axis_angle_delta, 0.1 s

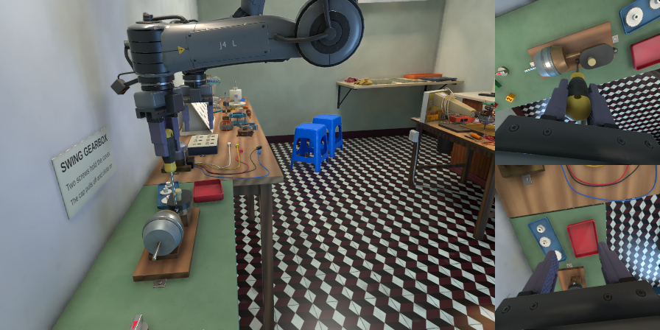R 270 -204 207, 1 0 -100, -100 -9 -1, 62. L 295 85 226, -2 0 -100, -42 -91 1, 31. Base. Camera 120 704 409, 1 -94 -35, -100 1 -4

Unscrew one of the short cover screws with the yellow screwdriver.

right position: -0.1 0.0 0.0
left position: -0.1 0.0 -0.3; rotation: 0.00 0.00 1.00 24.1; gripper: 0.0
base: 0.0 0.0 0.0
